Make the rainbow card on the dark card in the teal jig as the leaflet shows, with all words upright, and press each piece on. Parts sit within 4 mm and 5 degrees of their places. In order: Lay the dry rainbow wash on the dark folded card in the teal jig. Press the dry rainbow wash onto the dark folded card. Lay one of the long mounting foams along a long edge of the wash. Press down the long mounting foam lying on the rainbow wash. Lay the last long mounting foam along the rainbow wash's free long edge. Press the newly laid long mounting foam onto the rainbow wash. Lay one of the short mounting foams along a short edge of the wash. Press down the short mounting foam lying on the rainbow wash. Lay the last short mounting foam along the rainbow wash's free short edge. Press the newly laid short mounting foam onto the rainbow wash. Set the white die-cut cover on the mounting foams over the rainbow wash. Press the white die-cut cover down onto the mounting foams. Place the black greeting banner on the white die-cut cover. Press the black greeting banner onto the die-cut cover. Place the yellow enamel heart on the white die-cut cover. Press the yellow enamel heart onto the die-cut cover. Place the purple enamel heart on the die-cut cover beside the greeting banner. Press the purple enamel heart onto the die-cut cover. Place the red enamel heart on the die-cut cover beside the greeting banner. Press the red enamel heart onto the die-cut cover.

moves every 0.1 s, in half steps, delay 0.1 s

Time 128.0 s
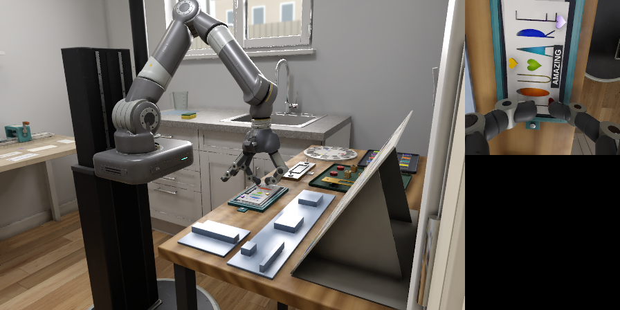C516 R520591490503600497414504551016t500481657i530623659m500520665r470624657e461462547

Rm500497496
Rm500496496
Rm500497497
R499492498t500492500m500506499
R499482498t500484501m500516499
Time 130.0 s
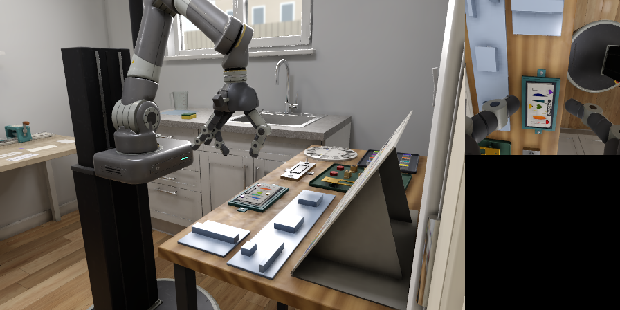C516 R501557456503600498414504551063t500456670i530623659m500542672r470624657e444449531

hold
hold
hold
hold
hold
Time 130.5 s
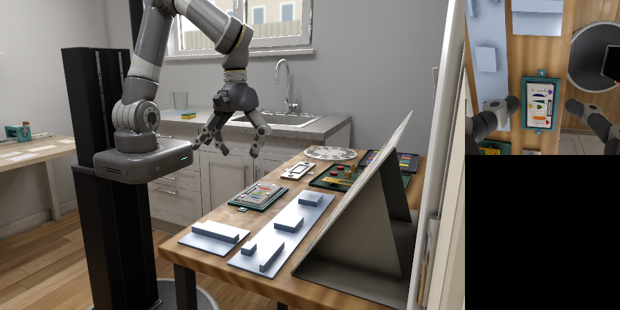C516 R501557456503600497414504551063t500456670i530623659m500542672r470624657e444449531

hold
hold
hold
hold
hold
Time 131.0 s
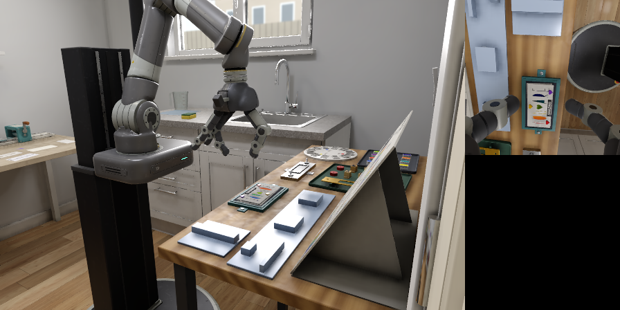C516 R501557456503600497414504551063t500456670i530623659m500542672r470624657e444449531

done
